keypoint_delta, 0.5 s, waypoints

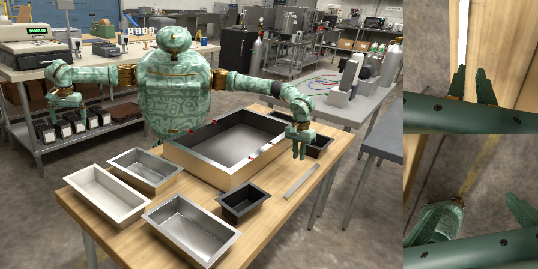R -522 502 1048, 0 100 -1, -100 0 -4, 110. L 429 561 962, 12 99 -12, -64 17 75, 18. Base. Camera 1431, 3 45 89, 100 -6 0

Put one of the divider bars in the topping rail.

R500500500 L543567479467501527505505508 B500500500
